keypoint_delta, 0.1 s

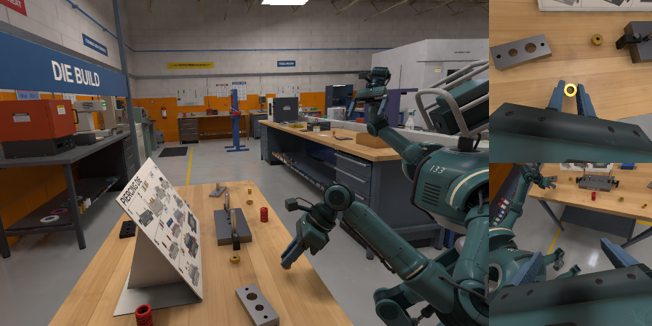R 475 76 1084, -46 75 -47, -66 6 75, 110. L 91 396 605, -58 81 8, 15 1 99, 23. Base. Camera 445, -1 23 97, 100 4 0

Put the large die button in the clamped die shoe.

R500500500 L495478536501499492503500536
